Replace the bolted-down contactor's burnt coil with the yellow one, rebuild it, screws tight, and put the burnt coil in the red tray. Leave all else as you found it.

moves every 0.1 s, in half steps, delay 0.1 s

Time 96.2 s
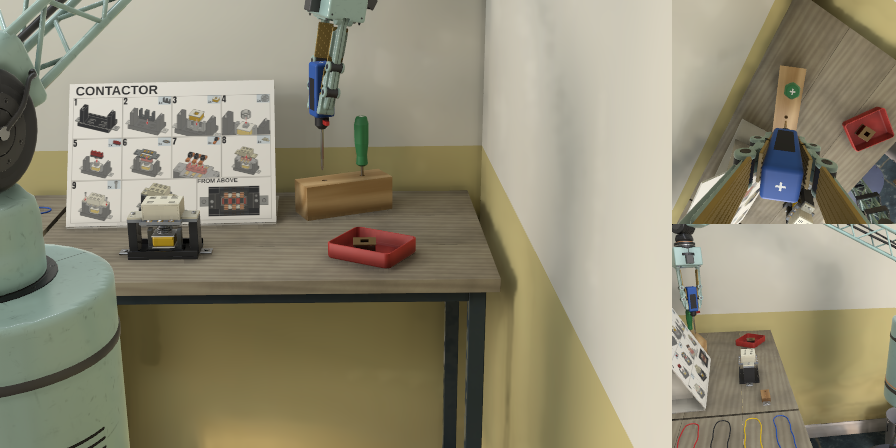C519 R494603750483598495538502408041e458489652

R501496503
R500496500
hold
R500502500
R500520500
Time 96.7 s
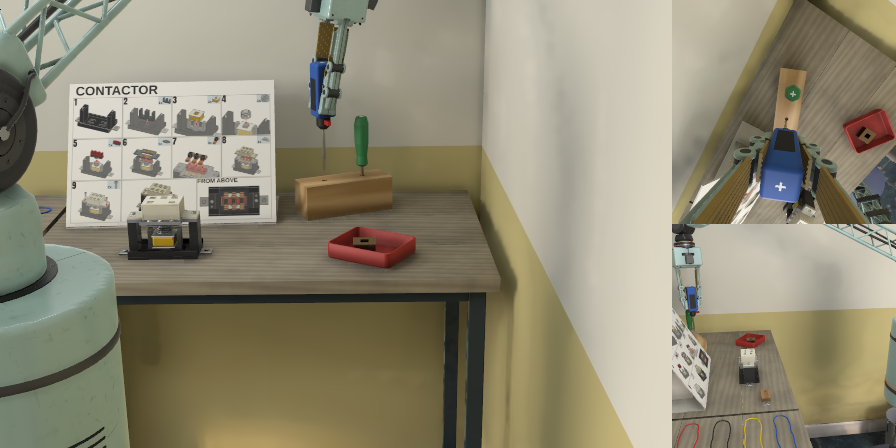C519 R494603750484599495538502408041e458489652

R501544498
R501560498
R501562498
R500560500
R498558499
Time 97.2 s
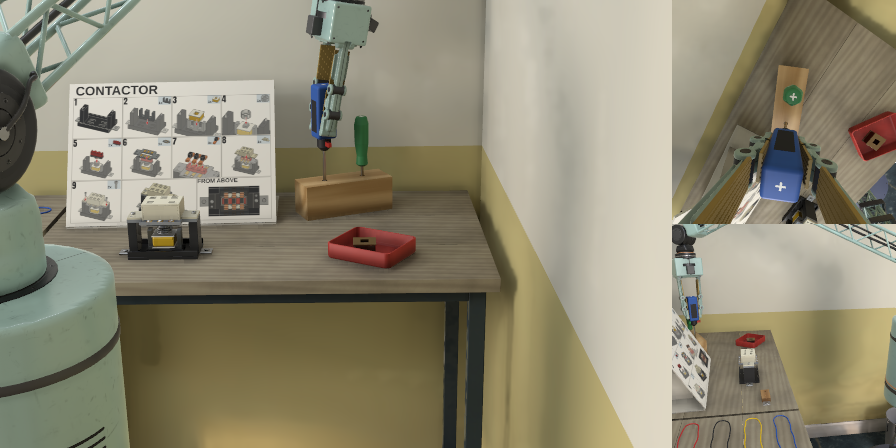C519 R494616750483598495538502408041e459494654

R500542500
R500526500
R500512500
hold
hold
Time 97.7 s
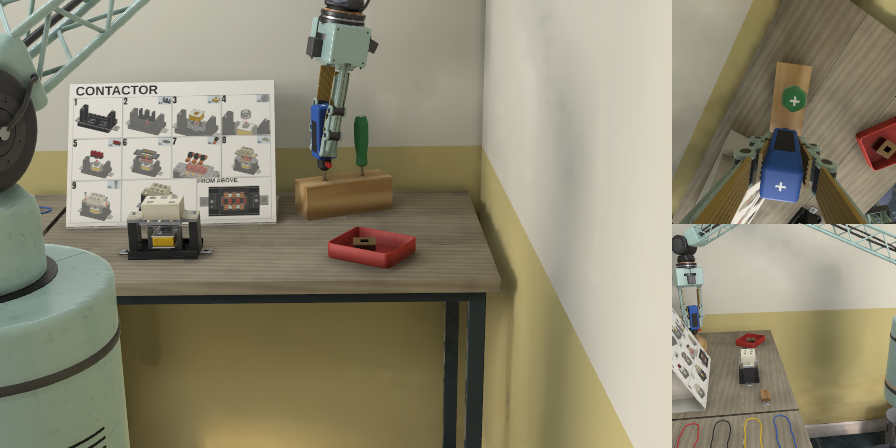C519 R494624750484599495538502408041e459498655

R500500500500500500518
hold
hold
hold
hold
hold
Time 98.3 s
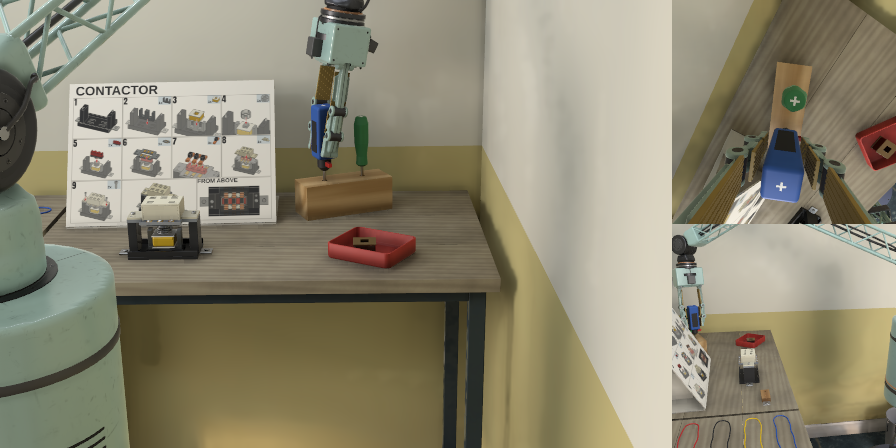C519 R494624750484599495538502408060e459498655

hold
hold
R500474500
R500446500
R500414500
R500402500
